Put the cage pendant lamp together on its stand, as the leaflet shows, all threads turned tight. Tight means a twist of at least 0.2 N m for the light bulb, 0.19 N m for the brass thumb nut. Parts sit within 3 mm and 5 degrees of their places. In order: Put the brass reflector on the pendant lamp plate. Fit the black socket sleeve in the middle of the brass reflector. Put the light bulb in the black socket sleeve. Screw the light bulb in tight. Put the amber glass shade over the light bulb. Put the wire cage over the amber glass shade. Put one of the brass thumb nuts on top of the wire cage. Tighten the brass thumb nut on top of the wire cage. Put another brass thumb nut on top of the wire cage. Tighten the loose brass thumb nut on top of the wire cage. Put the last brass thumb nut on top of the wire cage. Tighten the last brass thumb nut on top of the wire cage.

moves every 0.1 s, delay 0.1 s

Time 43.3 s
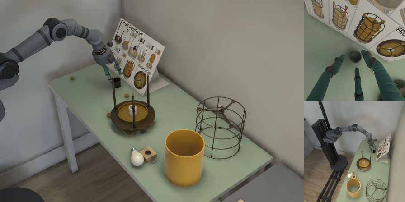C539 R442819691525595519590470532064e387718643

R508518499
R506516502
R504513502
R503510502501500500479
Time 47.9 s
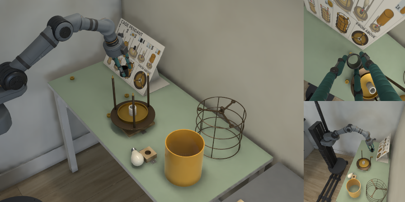C539 R461785660522595520587472541049e399695610

R514483446501495501500
R515490444500495501500
R514494444500496500500
R513501445500496500500
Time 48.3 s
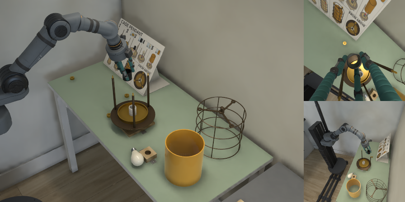C539 R467778637519595523583472547049e402688593

R512508449500496500500
R511520459500496501500
R508530470500497501500
R504534483500498500500
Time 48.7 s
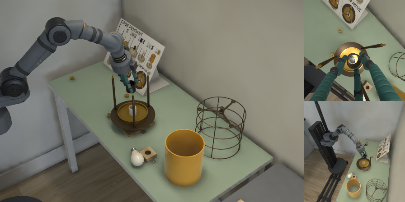C539 R471784617517595525581472552049e408689582

R502531492
R500523497
R500514499
R500508499
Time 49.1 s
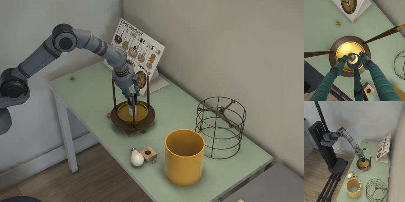C539 R472796613517595525580472553049e412693582

R500504500
R500502500
hold
R500501500
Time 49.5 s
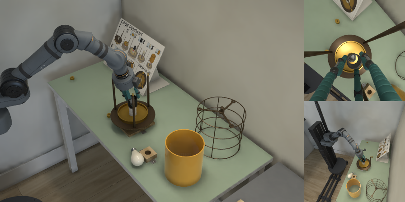C539 R472798613517595525580471553049e412694582

hold
hold
hold
R499507502
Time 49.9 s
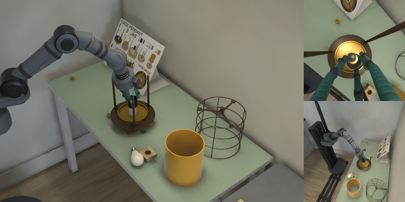C539 R472798613517595525580471553049e412694582

R498514503
R499520502
R500521501
R500520500
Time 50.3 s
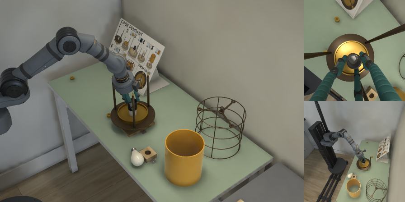C539 R472806614517595525580472553049e415698583

R500518500
R500514500
R500511500
hold
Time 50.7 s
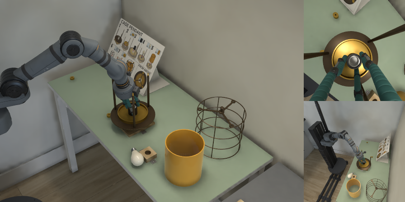C539 R472812614517595525580471553049e417702584

hold
R500501500499500500512
hold
hold
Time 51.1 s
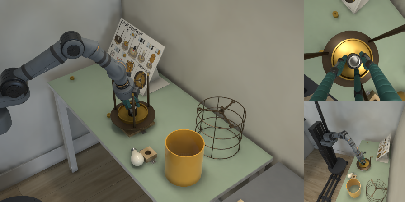C539 R471813614517595524580472553054e417702584

hold
hold
hold
R500488500
R499476499501500500510
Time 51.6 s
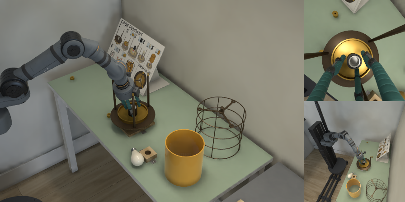C539 R471812614517595524580472553061e416701584

R493467495501501501500
R486465489501505502500
R475467478503512503500
R465473467505519506500
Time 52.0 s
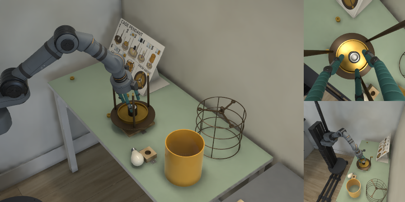C539 R467798611518595525583472548071e408688579

R462479458507526508500
R463485452508529510500e475473465
R467490448508530511500e479479462
R472493444507530511500
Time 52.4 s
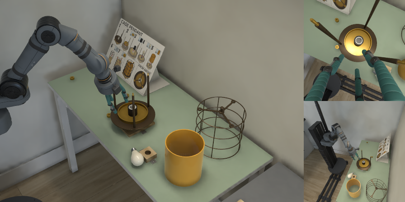C539 R451789593518594529597478510071e397676565

R480497440507530511500
R489499438508530511500
R502502437508530511500
R513505439508529511500
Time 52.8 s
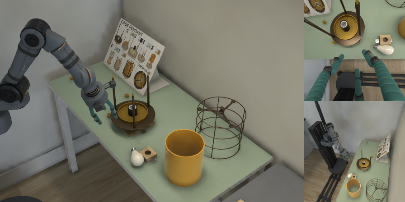C539 R445788564518593532591497459071e394674548

R524509444508529512500
R533513450507529511500
R540518458507529511500
R544523466507528510500
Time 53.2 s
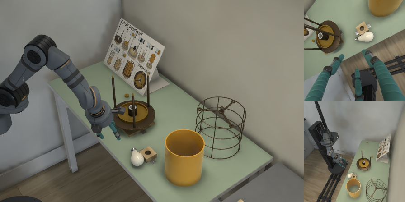C539 R456792544516592535568515428071e406685532

R543530479505523508500
R538535491503517505500
R527535503502510502500
R516532509
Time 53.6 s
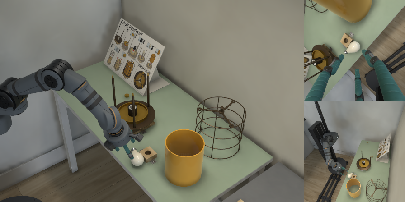C539 R472805536515591537540529413071e418703526

R509524511
R505515509
R503508505499500499500
R501505502
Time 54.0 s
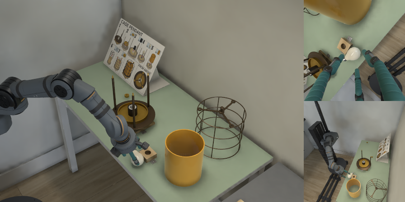C539 R475815539516591537539529413071e421709527

R501502501
R500501501
hold
R500500501
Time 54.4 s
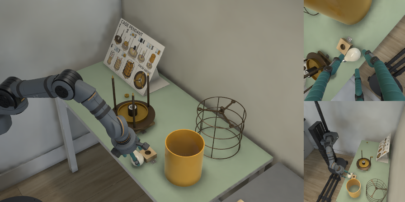C539 R476816539517591537539528412071e421709528

hold
hold
R502509504
R505518508
R506522510
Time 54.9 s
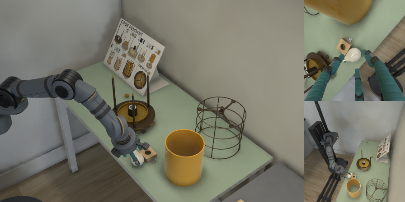C539 R476818541517591537539528412071e423712529

R505520509
R503516507
R502512505500500499483
R502507502
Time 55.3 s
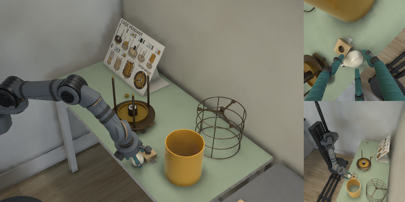C539 R478826544517591537539528413071e425718530

hold
hold
hold
hold
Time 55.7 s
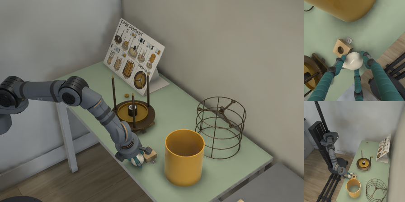C539 R478827544517591537539528413057e425719530

R500500500500500500496
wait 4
R496490500
R491478501500498499500
R480468504500492495500
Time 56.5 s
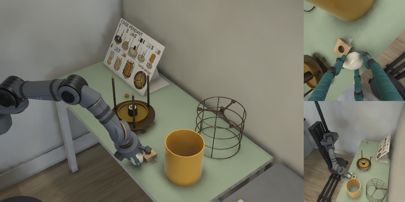C539 R477823544518591537540528413057e424714531

R469464509501486491500
R467463516501478485500
R470463524500472480500
R474465531498470477500
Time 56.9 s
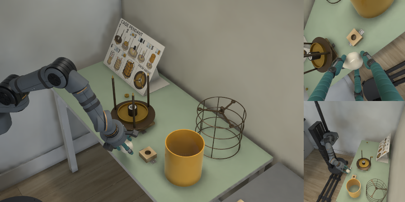C539 R464807551526586543569515429057e413695533

R478466536498470476500
R482468540497471475500
R486470542496472474500
R489472544495473473500e484484520
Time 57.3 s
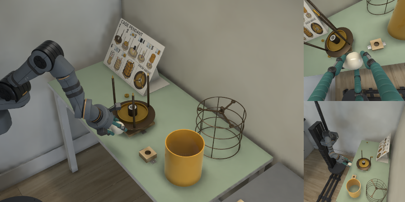C539 R456793568537577552591480464057e403684541

R492473546494474472500
R496476547493476472500
R500478549492477471500
R504482551490478470500
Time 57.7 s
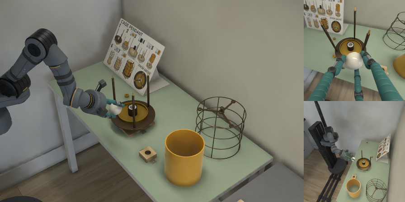C539 R454782588547565559580440501057e397680553

R510486550490479470500
R518494547490481471500
R525501542490484473500
R529508531492489480500
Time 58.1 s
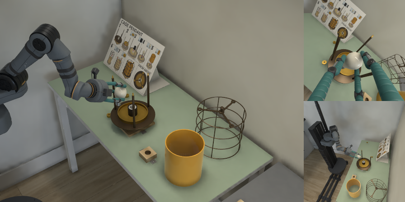C539 R461779608555553565544416531057e400685566

R528513520495494488500
R519513509498498494500
R510511502
R503507500
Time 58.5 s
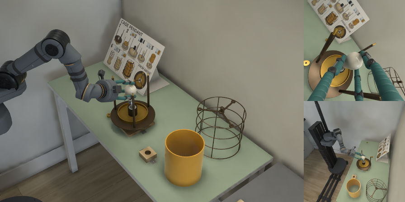C539 R470784614557549566533413537057e406693569

R501505500
hold
R500502499
hold
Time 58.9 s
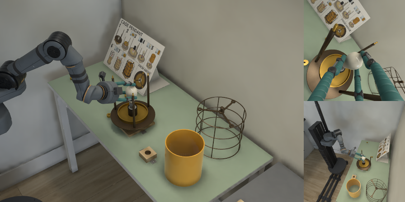C539 R470786614557549566533413537057e407694569

hold
hold
R501507500
R502513500
R502514500
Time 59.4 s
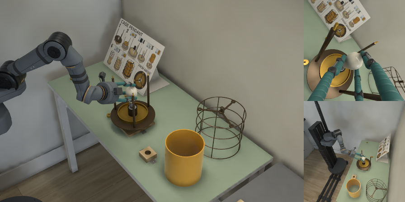C539 R470788614557549566533413537057e408697569

R500510500
R499505500
R500502499
hold
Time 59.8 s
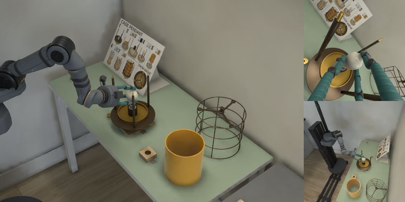C539 R471791614558549566532413536057e410699569

hold
R500502499500500501515
hold
hold
R500501500
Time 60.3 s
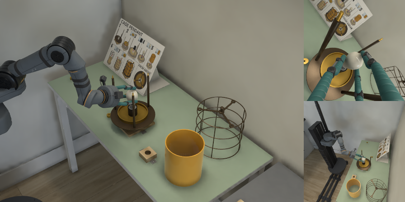C539 R471791614557549566533413536065e410699569

hold
hold
R500500501497500502500
R500500501492500506500
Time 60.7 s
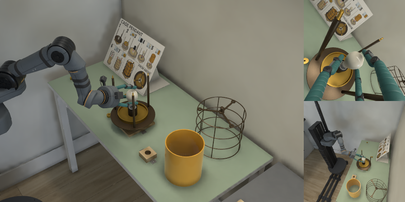C539 R471792614557550565534413537072e409698569

R500499502488499510500
R501500502485500513500
R501500501483500515500
R501500500484500514500
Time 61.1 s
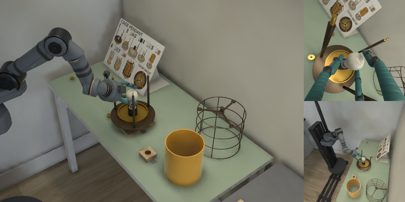C539 R471792615546570555546428552072e406689576

R502500499487501511500
R501500500490501509500
R500500502491501508500
R500500502491501508500
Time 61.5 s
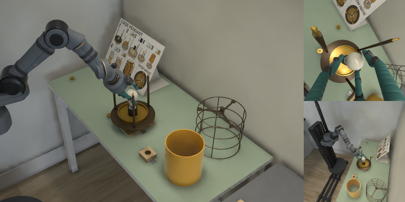C539 R471792614534585540556448564072e406686579

R500500501490500508500
R500501499488492506500
R500502498485480502500
R500502498484471499500
